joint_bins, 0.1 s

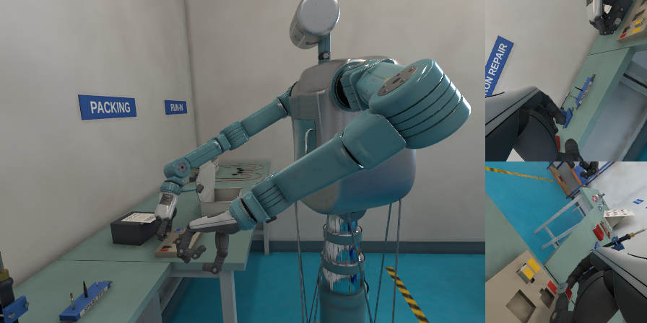R joints 68 4 -82 46 84 -39 -47, 587 29 48, 20 -5 -98, 23 97 0, 6, tips 18 32 107, 18 61 107, 6 45 63. L joints 73 76 -108 118 -13 -38 78, 477 344 112, 41 19 -89, -86 40 -31, 16, tips 17 -25 106, 17 -68 108, 7 -43 74. Torso joints 341. Base. Camera 429 898 421, -11 -98 -17, -99 12 -6

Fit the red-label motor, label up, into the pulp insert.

128 128 128 128 128 128 128 0 128 128 128 128 129 129 128 128 128 128 128 128 128 128 128 128 43 128 128 128 128 128 128 128 128 128 128 128 128 128
